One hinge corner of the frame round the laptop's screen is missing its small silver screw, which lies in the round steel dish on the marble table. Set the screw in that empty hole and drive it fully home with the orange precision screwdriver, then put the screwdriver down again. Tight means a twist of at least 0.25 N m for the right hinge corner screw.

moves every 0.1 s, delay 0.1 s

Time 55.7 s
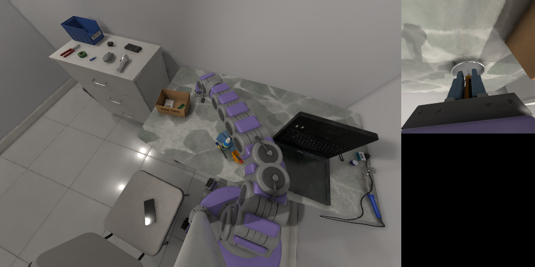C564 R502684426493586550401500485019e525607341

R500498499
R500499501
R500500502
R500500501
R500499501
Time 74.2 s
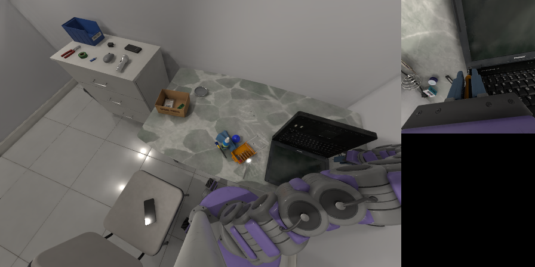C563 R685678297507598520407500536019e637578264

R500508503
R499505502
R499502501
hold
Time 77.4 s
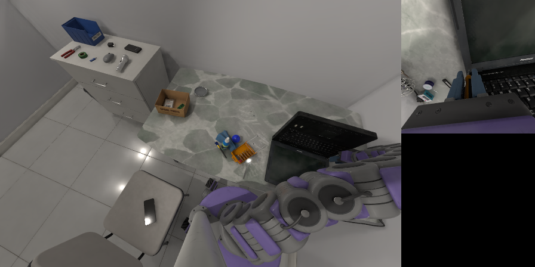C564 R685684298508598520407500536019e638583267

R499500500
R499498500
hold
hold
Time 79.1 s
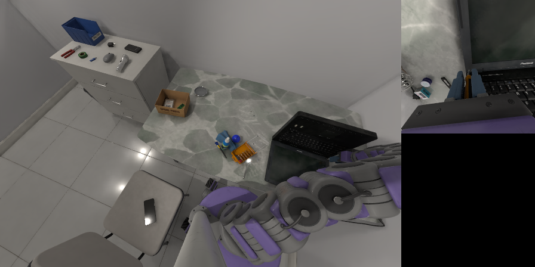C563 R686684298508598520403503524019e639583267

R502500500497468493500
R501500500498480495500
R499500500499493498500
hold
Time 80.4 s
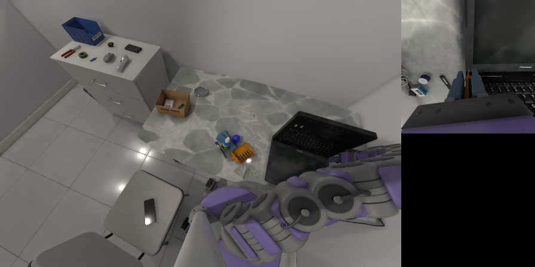C563 R687684299508597521404502528019e640584267

R497505501502533507500
R497505501501529506500
R498505501501518504500
hold
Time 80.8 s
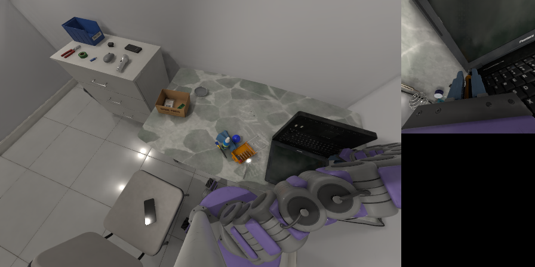C563 R686684299509598520427493568019e639583268

hold
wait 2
R499503500
R499501500499499500500
R500500499498485497500
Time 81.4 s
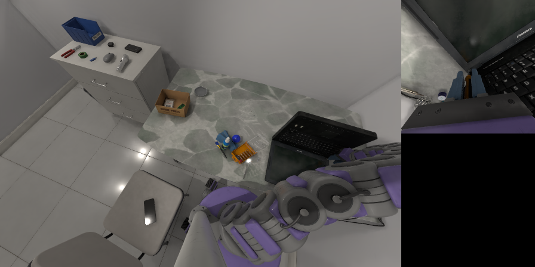C563 R686684299509598520430491571019e639583267

R501500498497470494500
R502500498496460492500
R502500498496455491500
R502500499496454490500
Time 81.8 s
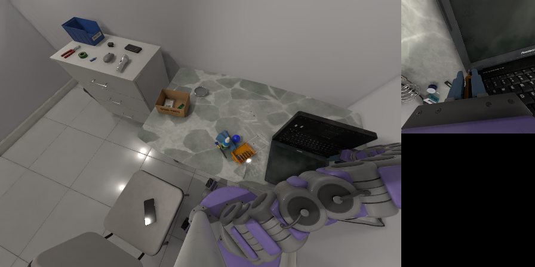C563 R686684299508598520408499540019e639584267

R502500499496455490500
R502500499498457489500
R502500499501462489500
R500500499501477493500
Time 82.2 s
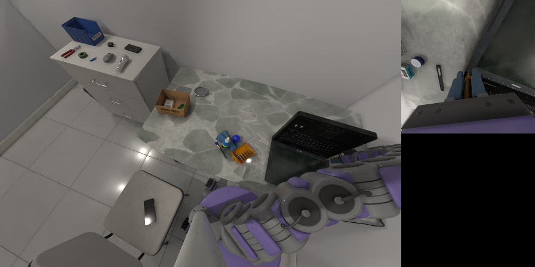C564 R687684298509597522404514475019e640584266

hold
R499500500499499500500
hold
R499500499500500500500
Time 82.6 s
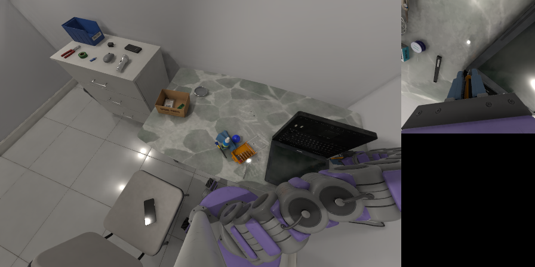C563 R688684298510596525413520456019e640584264

R499501499
R499504501
R500508502499503500500
R499509502498515504500
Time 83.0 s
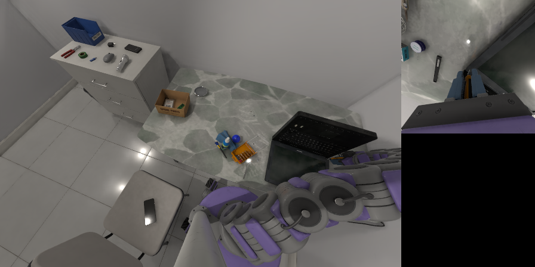C563 R688684298509596526413520455019e640584264

R498509502498529508500
R497509502499538510500
R497509502500542510500
R497509502502544510500
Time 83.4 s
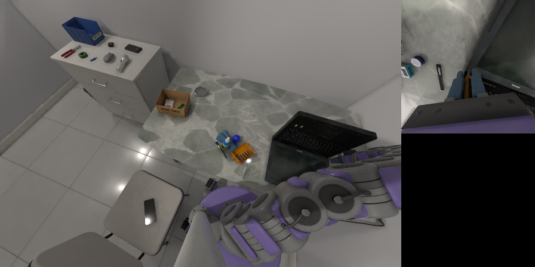C563 R688684299509597522401511489019e641585267

R497509502503545509500
R497509503503545509500
R497509504503544510500
R498509504504541509500
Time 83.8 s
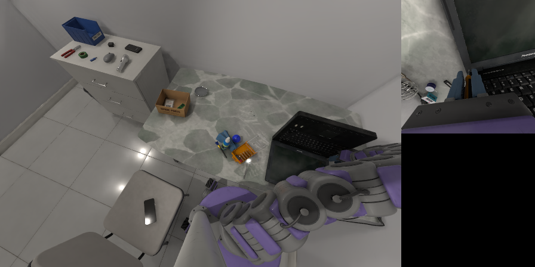C563 R687684299509598520414497551019e640584268

R498509504505536507500
R499509503503522505500
R500509502501509503500
R500509502500503501500
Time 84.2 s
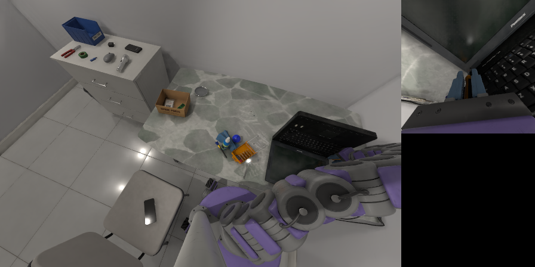C563 R686684300509597522447487584019e639584268

hold
R500508502
R499505501
R499502500499498500500
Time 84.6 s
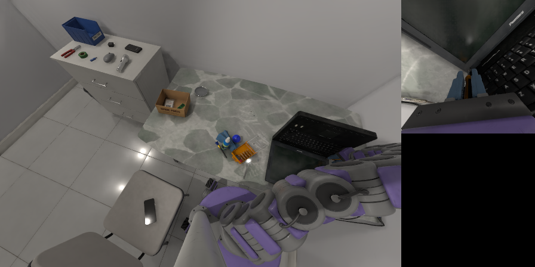C563 R686684300509597522449486585019e639584268

R500501499497486498500
R500501499496472495500
R501501498495464493500
R502501498495460492500
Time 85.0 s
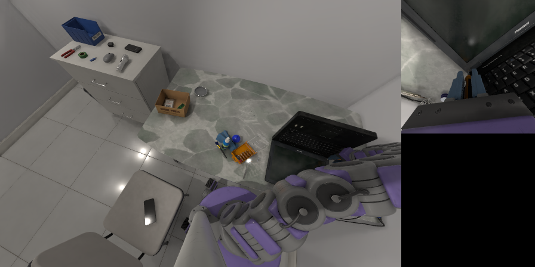C563 R685684299508598520431491572019e638584267

R502501498496457491500
R503501498496456491500
R503500499496457491500
R503500500497458491500
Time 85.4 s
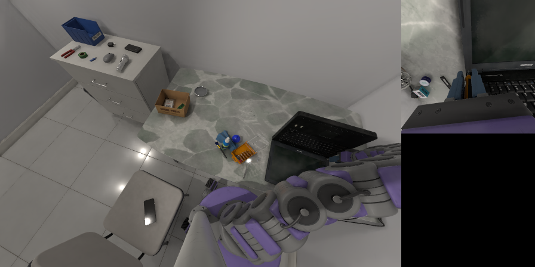C563 R686684299508598520402504518019e639584267

R502501499499460490500
R502501499501465490500
R501501499501479493500
hold
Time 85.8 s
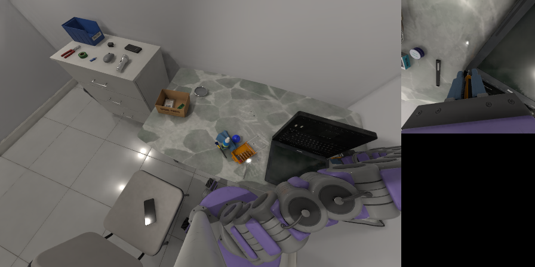C563 R688684299509597524410518462019e640584265

R499500500499499499500
hold
hold
hold
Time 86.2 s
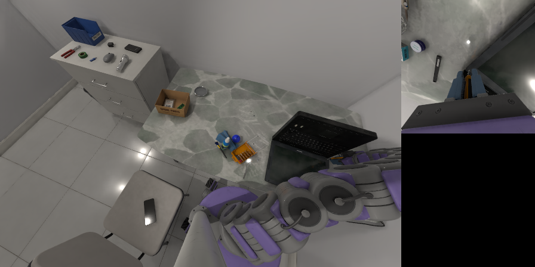C563 R688684298510596525413520455019e640584264

R499504501
R500508502500503501500
R499508502499516504500
R498508502498530508500
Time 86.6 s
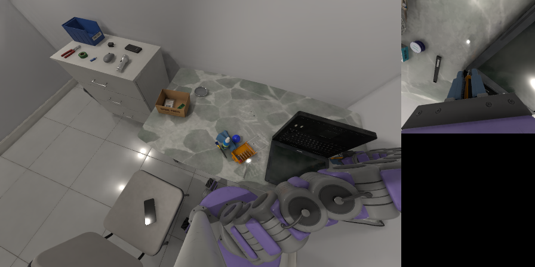C563 R688684299509596525411519458019e641585265

R497508502499538510500
R497509502501542510500
R496509502502544510500
R496509502503545510500
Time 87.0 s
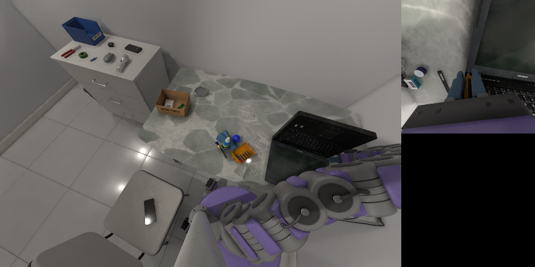C563 R687684299509597521401506512019e640584268

R496509503503545510500
R497509503503544510500
R497509504504541509500
R497509503505536508500
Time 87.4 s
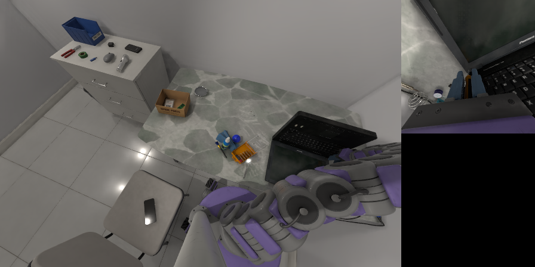C563 R686684300509597521428492569019e639584268

R498509503503523505500
hold
hold
hold
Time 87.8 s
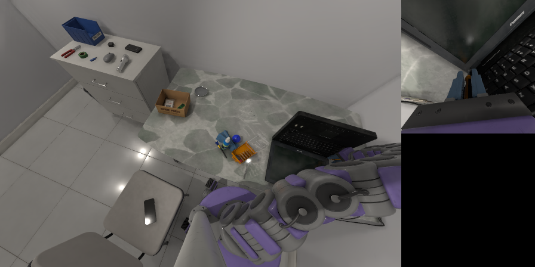C563 R686684300510597522448487584019e639584267

R499505501
R499501500499499501500
R500501499497487499500
R500500498496472495500
R501501498495463493500
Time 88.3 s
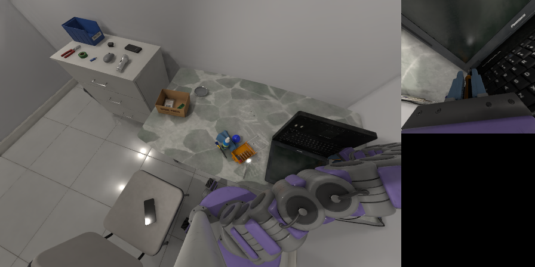C563 R685684300509597521441488580019e638584267

R502500498495460492500
R502500499496458491500
R502500499496456491500
R503500499496456491500
